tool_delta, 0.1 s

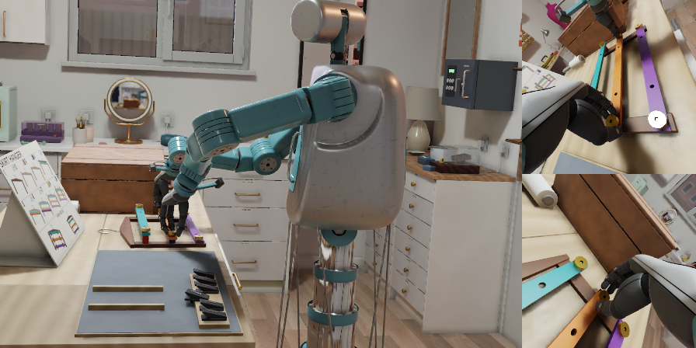R -296 478 2293, 0 100 1, -43 -1 90, 23, tips 15 28 124, 24 65 125, 7 66 126. L -219 483 1982, 1 100 -1, 70 -2 -71, 22, tips 15 -29 124, 24 -65 125, 6 -68 125. Base. Camera 530, 1 15 99, 100 -5 0

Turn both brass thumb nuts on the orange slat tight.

R499500500501500445512t500493500i500506500m500505500 L498498497502500443510t500505500i500494500m500495499 B500500500
